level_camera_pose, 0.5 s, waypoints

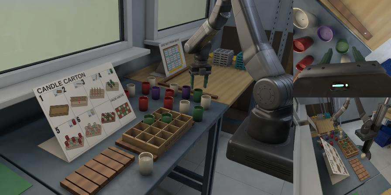R 289 532 1323, 0 100 0, 98 0 18, 64. Base. Camera 625, 0 41 91, 100 -1 0
R572633581500600500598500518064 B500500500

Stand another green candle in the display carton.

R572640580499600500598501518064
